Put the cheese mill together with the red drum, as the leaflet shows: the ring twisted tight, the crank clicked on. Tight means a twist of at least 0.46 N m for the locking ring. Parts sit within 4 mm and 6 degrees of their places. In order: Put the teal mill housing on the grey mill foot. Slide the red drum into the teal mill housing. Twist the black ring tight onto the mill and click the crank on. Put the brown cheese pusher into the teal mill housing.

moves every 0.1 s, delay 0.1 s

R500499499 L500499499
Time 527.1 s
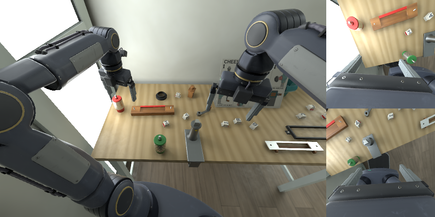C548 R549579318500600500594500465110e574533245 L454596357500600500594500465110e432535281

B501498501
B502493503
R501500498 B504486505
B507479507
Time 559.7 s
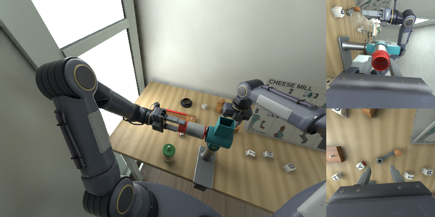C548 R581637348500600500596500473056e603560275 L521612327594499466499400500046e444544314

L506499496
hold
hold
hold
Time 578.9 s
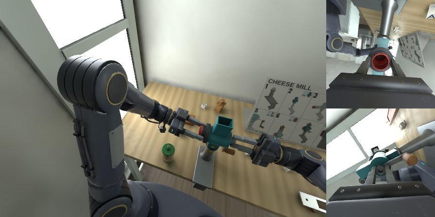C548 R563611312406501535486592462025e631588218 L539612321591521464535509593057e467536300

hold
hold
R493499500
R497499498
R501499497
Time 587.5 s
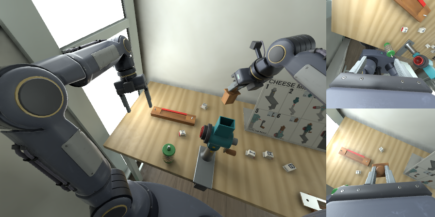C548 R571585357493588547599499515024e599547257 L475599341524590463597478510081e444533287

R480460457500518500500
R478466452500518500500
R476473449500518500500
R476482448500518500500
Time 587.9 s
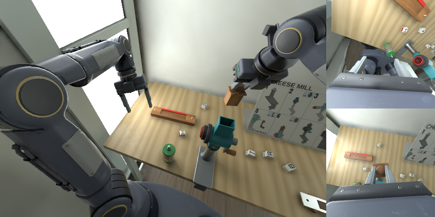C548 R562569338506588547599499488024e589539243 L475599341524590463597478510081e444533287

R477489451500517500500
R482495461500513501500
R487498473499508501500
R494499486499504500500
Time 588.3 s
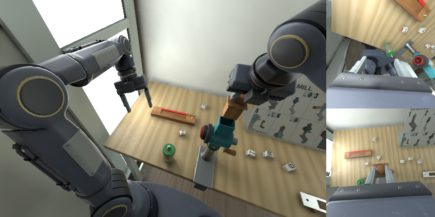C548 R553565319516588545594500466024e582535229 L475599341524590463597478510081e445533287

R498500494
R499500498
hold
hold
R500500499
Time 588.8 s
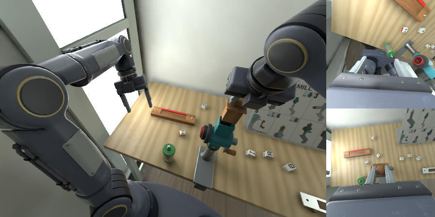C548 R552565317518588544593499464024e582535228 L475599341524590463597478510081e444533287

R501506499
R501512499499500501500
R501513498
R500511498
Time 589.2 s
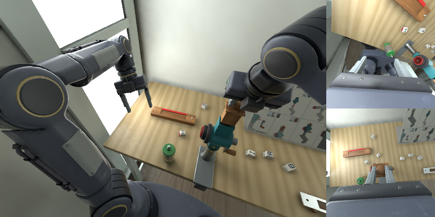C548 R552569317517589543593499464024e582535227 L475599341524590463597478510081e444533287

R500506498
hold
hold
R500508499
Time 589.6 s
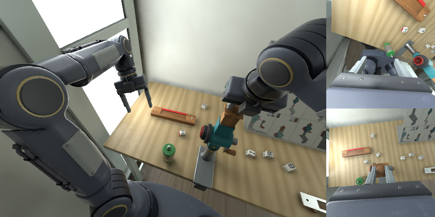C548 R552571317517589543593500464024e581535225 L475599341524590463597478510081e444533287

R500517499
R500523499
R499524498
R499520498
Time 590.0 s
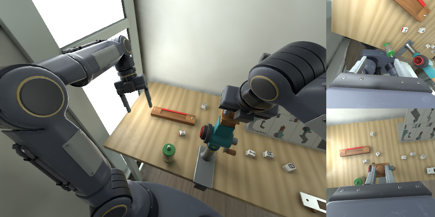C548 R552579317517589543593499464024e580535224 L475599341524590463597478510081e444533287

R500513498
R500506499
hold
hold
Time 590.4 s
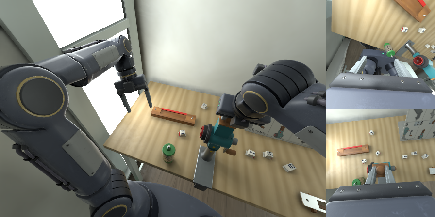C548 R552584317517588544593499464024e580535223 L475599341524590463597478510081e444533287

hold
R500499499500500500500
hold
hold
hold
R500499498500500500524
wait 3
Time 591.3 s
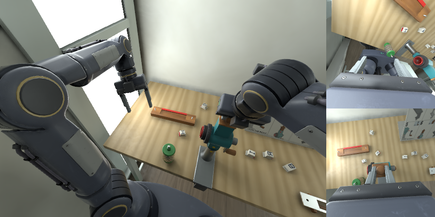C548 R552584317517588543593499464028e580535223 L475599341524590463597478510081e444533287

R500500499
hold
R500493497
R499477493
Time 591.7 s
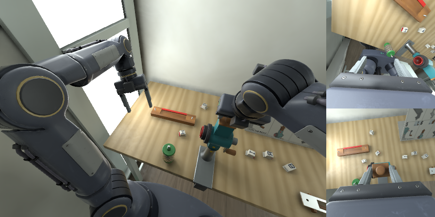C548 R552584317517589543593499464048e580535223 L475599341524590463597478510081e444533287

R503463487
R515456480
R528460474
R537479469
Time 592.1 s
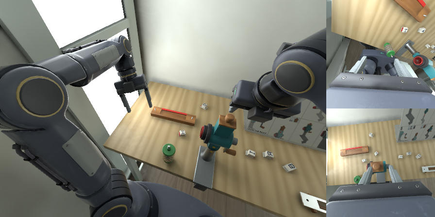C548 R557568311517588543593499464048e578535218 L475599341524590463597478510081e444533287

R538500470
R530512477
R519513485
R509508493
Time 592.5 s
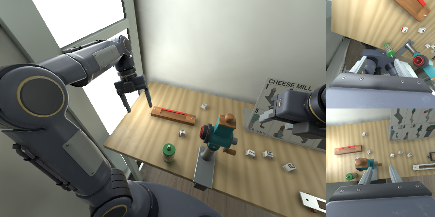C548 R571568300517588544593500464048e568538201 L475599341524590463597478510081e444533287

hold
hold
hold
hold
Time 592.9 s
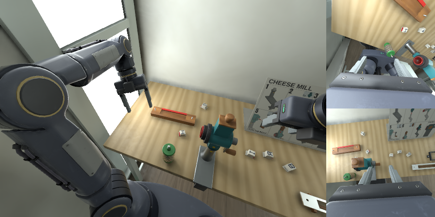C548 R572570299517588543593499464048e567539199 L475599341524590463597478510081e444533287

hold
hold
hold
hold
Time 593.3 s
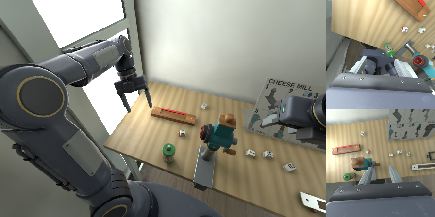C548 R572570299517588543593499464048e567539199 L475599341524590463597478510081e444533287

hold
hold
hold
hold
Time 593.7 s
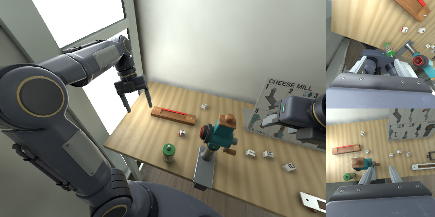C548 R572570299517588543593499464048e567539199 L475599341524590463597478510081e444533287

done
